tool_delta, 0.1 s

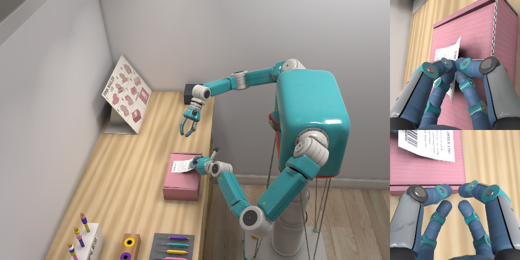R -108 1176 1385, -41 67 -62, -72 18 67, 16, tips 0 -14 123, 15 0 123, 0 15 123, -15 0 123. L -64 1237 1245, -56 46 69, 82 20 53, 2, tips 0 9 122, 4 0 122, 0 -7 123, -6 0 123. Base. Camera 2196, -3 64 77, 100 5 0

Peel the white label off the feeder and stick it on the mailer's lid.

R506505511499495516500t500500500i500500500m500500500r500500500 L496501502497496496498t500494496i475497480m500522485r525496481 B500500500
